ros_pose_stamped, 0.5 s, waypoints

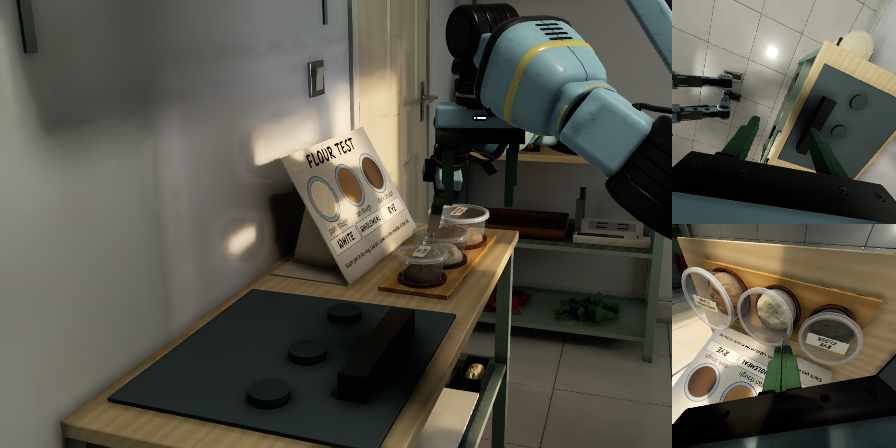R 618 -317 957, 21 -40 -89, -16 88 -44, 0. L 517 218 1122, 0 0 -100, 100 0 0, 66. Base. Camera 487 1179 1370, 22 -93 -28, -98 -22 -3
right_pose: {position: {x: 0.6176, y: -0.3175, z: 0.9575}, orientation: {x: -0.100, y: 0.967, z: -0.218, w: 0.088}}
right_gripper: {position: 0.0000}
left_pose: {position: {x: 0.5168, y: 0.2184, z: 1.1222}, orientation: {x: -0.706, y: -0.708, z: -0.002, w: 0.001}}
left_gripper: {position: 0.0659}
base: {forward: 0.0000, left: 0.0000, turn_left: 0.000}

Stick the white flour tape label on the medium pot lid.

right_pose: {position: {x: 0.6150, y: -0.3961, z: 0.9625}, orientation: {x: 0.060, y: 0.976, z: -0.210, w: -0.005}}
right_gripper: {position: 0.0002}
left_pose: {position: {x: 0.5168, y: 0.2182, z: 1.1223}, orientation: {x: -0.706, y: -0.708, z: -0.002, w: 0.001}}
base: {forward: 0.0001, left: 0.0002, turn_left: 0.000}
